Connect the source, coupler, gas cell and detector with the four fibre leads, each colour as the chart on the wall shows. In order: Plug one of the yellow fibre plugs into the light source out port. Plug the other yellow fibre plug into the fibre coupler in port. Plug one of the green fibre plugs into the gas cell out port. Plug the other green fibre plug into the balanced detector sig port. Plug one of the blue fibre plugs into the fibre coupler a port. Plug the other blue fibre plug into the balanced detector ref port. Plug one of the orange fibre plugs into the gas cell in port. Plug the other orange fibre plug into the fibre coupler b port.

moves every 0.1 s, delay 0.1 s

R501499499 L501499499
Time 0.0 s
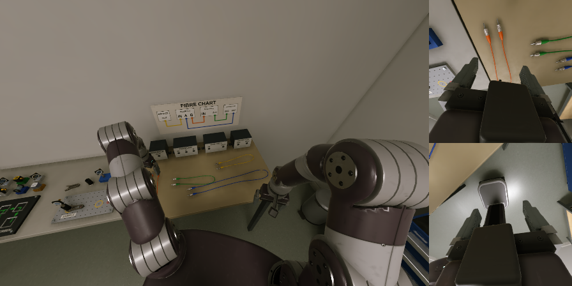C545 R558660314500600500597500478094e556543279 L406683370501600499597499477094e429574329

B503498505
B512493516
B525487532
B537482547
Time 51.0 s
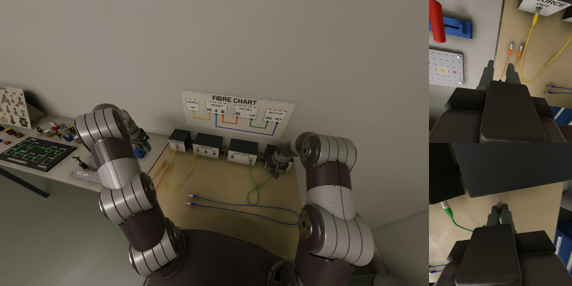C545 R581671367505598521597500477011e567566307 L410643380505598519597500476030e437554315

R503500500
R502500501
R502500503
R502499505
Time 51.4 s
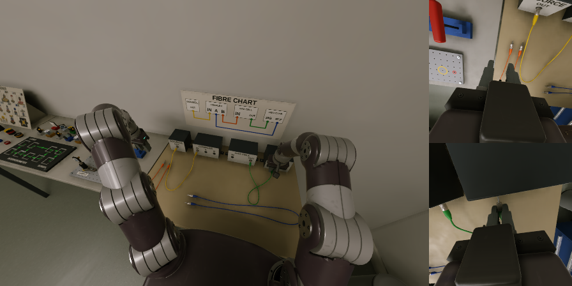C545 R581671368505598521597500477011e568567308 L410643380505598519597500476030e437554315

R502499505
R502499505
R502499504
hold
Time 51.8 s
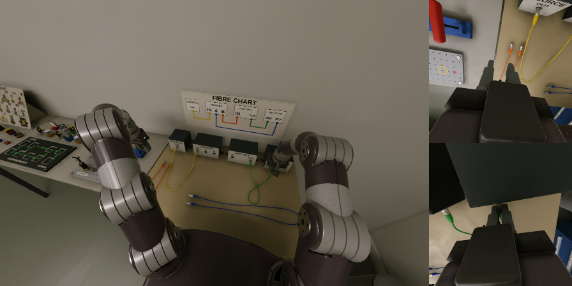C545 R582671370505598521597500477011e568568309 L410643380505598519597500476030e437554315

hold
hold
R503499508
R504499514
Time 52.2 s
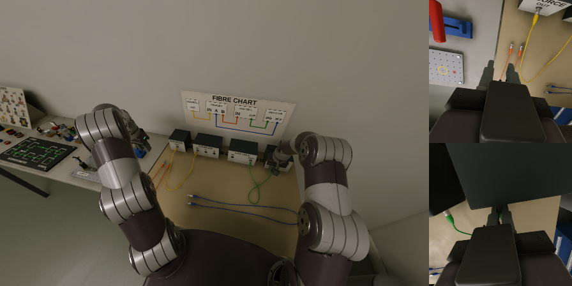C545 R582671372505598521597500477011e568569310 L410643380505598519597500476030e437555315

R504500515502501500500
R504500514
R504500514
hold
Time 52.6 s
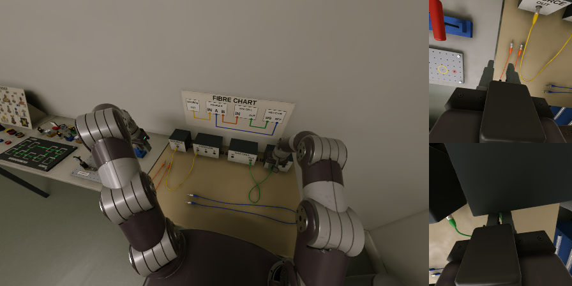C545 R583671375505598519597500476011e569571313 L410643381505598520597500476030e438555317

hold
R503500506503500499500
R501499499502500499500
R501499498
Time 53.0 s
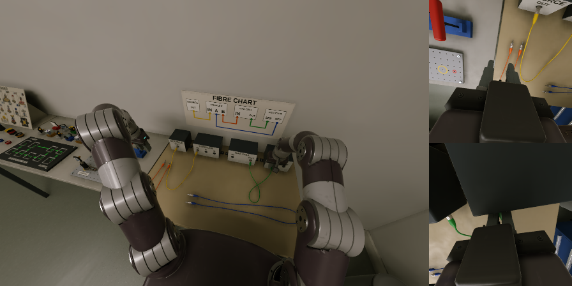C545 R583671373505598520597500476011e569570311 L410643380505598519597500476030e437555315

R500499498501500500500
hold
hold
hold
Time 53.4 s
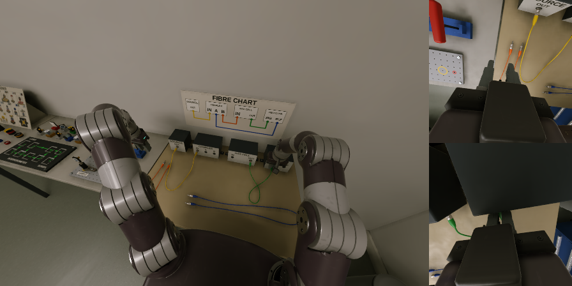C545 R583671372505598520597500476011e568570310 L409643380505598519597500476030e437554315

hold
hold
R500499498
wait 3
R500499498500500500519 L504500495499492500500
R500497497 L509503491498483500500
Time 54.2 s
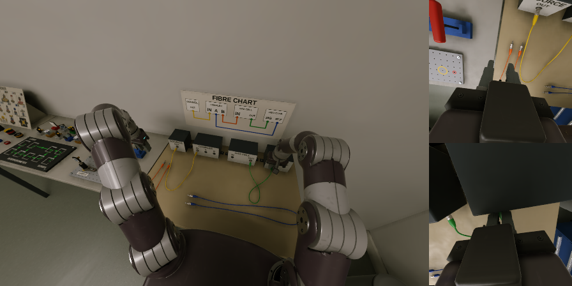C545 R583671372505598521597500476013e568569309 L410643379504598519598500480030e437554314

R499489495 L515505486495475500500
R499480492 L520507483492470500500
R497473484 L525508479489467499500
R495470475 L530510476489464497500
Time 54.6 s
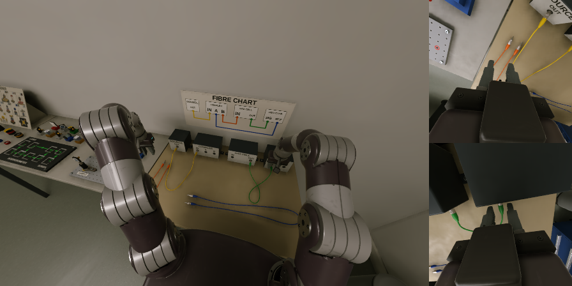C545 R582664369506598521597500476030e567563305 L418647373498600508598500522030e443552314

R492473466 L535512472493463497500
R490478459499500501500 L539514470497463498500
R491484459 L541514469501465500500
R492487463 L543515470504468503500
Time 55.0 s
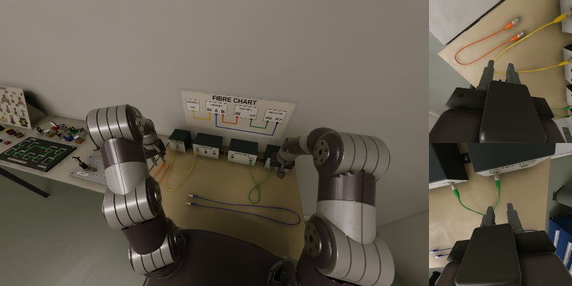C545 R578654354505598521597500476030e564552292 L434653361498600501573501569030e450549310

R494491471 L543515470506472505500
R496493479 L542515470506475506500
R498496488 L542515470504477506500
L542516469503479505500
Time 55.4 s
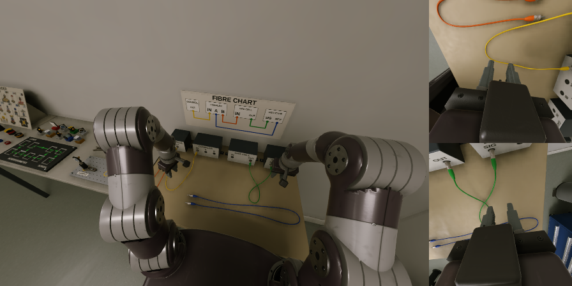C545 R576651345505598521597500476030e562547285 L451660349486599506543501591030e461546304

L540515470502482504500
L537514472501485502500
L532512475501488501500
L526510479500491500500
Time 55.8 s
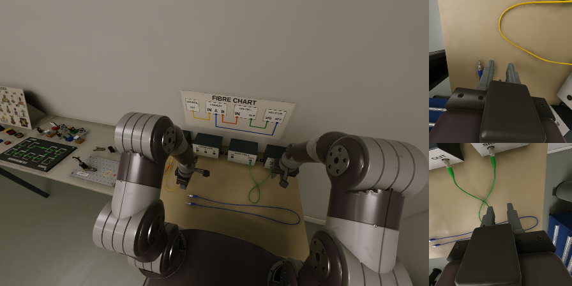C545 R576652345505598520597500476030e562547285 L466666337479598505521500598030e470549301

L519507485500494499500
L514505490500495499500
L507502495
L503501497
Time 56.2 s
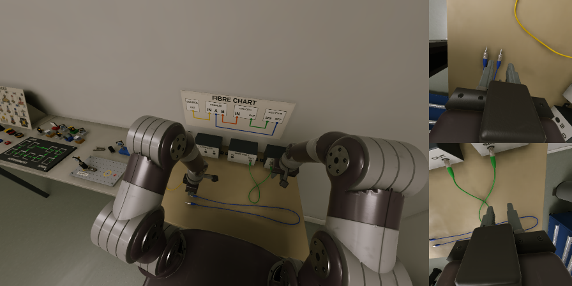C545 R576652345505598520597500476030e562547285 L473668333479598504514500599030e474550301

hold
hold
hold
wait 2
R499499500 L498499500
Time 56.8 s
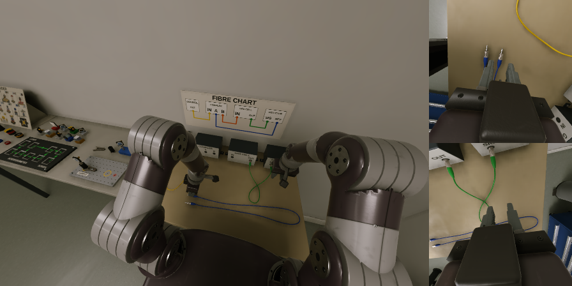C545 R576652345505598520597500476030e562547285 L473668333479598503514500599030e474550301

hold
hold
hold
L500508498500501500500
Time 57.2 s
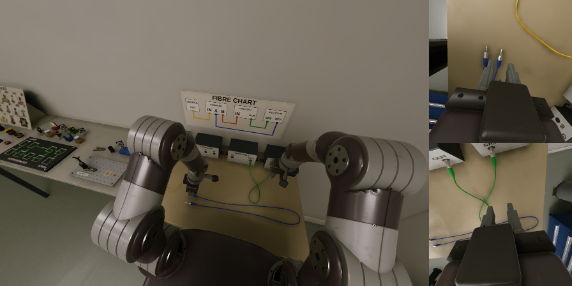C545 R576652345505598520597500476030e562548285 L473668333479598503514500599030e474550301

L499516498
L499521499500502500500
L499522500
L500520499500501500500
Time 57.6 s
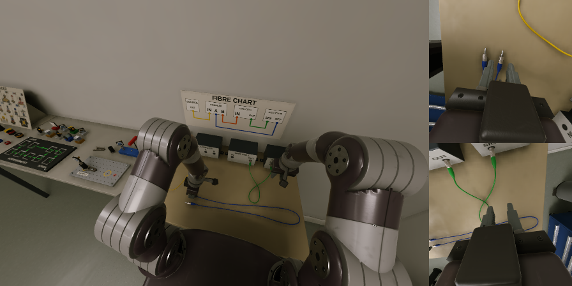C545 R576652345505598520597500476030e562548285 L472677333479598503516500599030e475556306

L500515499
L500510499
L500506499
L500503499
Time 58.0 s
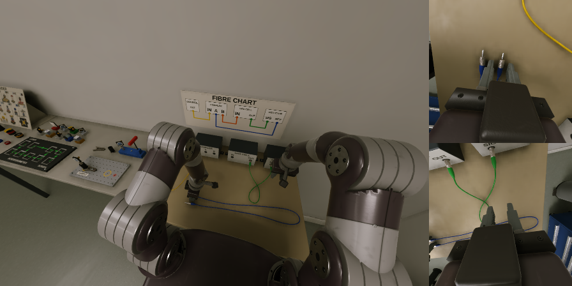C545 R576652345505598520597500476030e562548285 L472682333479598503517500599030e477560309

hold
hold
hold
hold
L500500500500500499470
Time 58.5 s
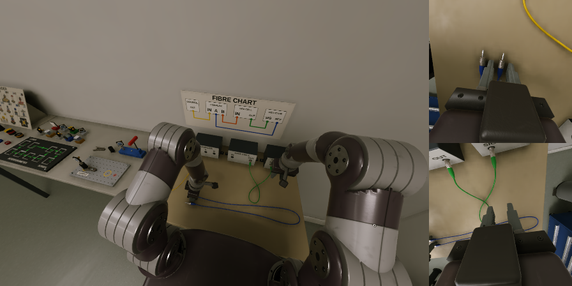C545 R576652345505598520597500476030e562548286 L472682333479598503517501599030e477560309

hold
hold
hold
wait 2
L500491502501502500500
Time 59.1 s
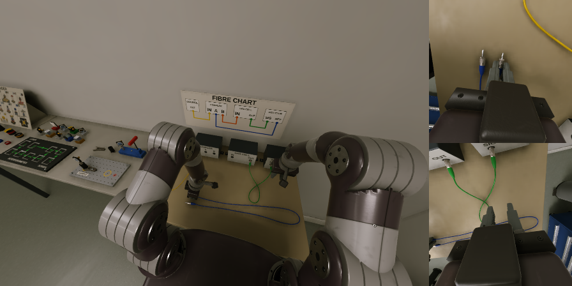C545 R576652345505598520597500476030e562548286 L472682333480598503517501599011e476560310

L500481507501504500500
L501471513500507500500
L503467519499511501500
L505472532500517501500
